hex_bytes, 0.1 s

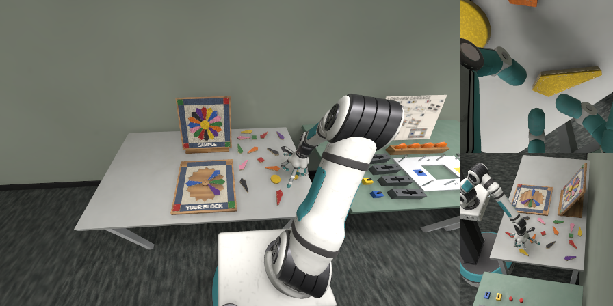R 364 741 506, -1 100 0, 99 1 -15, 40, tips 0 -28 133, 113 -37 129, 16 23 133, -16 23 133, -112 -36 129. Base. Camera 798, 0 75 66, 100 0 0

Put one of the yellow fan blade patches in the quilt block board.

82986D8288007FF876BF3800800800800800800800800800800800800800800800800800800
